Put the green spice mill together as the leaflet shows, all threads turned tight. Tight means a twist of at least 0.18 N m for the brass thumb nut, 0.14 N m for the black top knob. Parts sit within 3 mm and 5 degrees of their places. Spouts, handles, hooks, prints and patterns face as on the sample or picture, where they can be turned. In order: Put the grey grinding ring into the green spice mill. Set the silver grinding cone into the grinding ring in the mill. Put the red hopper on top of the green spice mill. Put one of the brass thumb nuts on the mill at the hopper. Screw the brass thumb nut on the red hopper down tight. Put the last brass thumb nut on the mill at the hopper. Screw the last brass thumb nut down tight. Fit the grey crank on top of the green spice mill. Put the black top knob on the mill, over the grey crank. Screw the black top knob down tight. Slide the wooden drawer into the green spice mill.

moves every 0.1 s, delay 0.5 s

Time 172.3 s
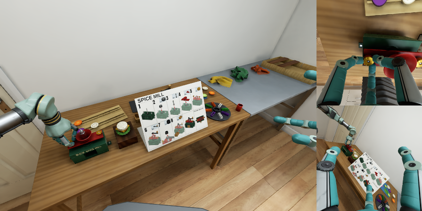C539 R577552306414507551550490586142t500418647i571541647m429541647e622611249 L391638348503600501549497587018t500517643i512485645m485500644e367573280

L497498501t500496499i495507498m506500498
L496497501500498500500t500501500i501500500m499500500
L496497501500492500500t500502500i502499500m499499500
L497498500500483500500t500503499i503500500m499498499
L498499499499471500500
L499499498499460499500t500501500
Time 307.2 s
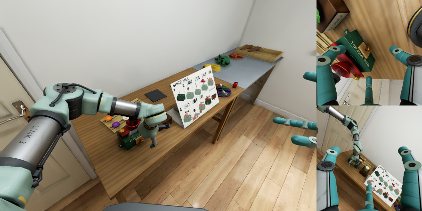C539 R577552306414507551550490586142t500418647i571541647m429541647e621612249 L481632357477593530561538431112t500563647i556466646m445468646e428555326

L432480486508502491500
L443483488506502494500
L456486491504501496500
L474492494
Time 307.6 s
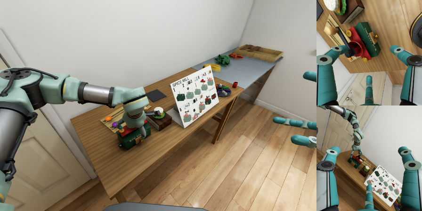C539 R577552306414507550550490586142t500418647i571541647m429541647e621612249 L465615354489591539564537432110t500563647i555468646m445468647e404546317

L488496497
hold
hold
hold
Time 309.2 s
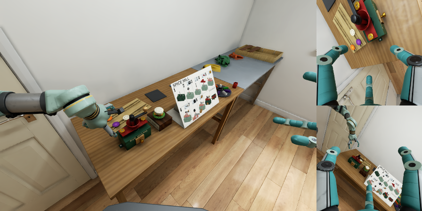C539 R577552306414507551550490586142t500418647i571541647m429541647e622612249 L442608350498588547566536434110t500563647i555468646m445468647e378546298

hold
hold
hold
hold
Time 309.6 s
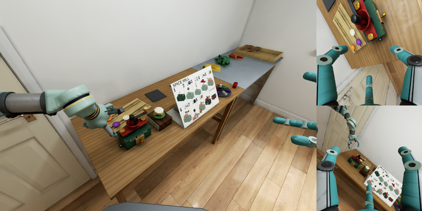C539 R577552306414507551550490586142t500418647i571541647m429541647e622612249 L442608350498588547566536434110t500563647i555468646m445468647e378546298

done
